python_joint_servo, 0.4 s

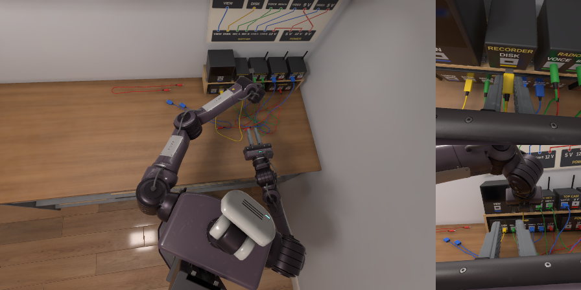R joints 2 30 -34 135 1 -35 25, 489 -1 260, 83 56 -8, 56 -83 0, 20. L joints 75 7 -62 46 -55 -66 123, 765 121 160, 62 35 -70, 50 -87 0, 15. Torso joints 641. Base. Camera 42 93 1149, 34 2 -94, 39 -91 12
right.servo_j([0.029, 0.519, -0.591, 2.363, 0.019, -0.607, 0.428])
right.gripper.move(0.020)
left.servo_j([1.303, 0.119, -1.078, 0.805, -0.958, -1.157, 2.146])
left.gripper.move(0.015)
torso.move(0.641)
base.move(0.000, 0.000, 0.000)

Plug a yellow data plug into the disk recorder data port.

left.servo_j([1.316, 0.112, -1.097, 0.758, -0.916, -1.121, 2.106])
left.gripper.move(0.000)
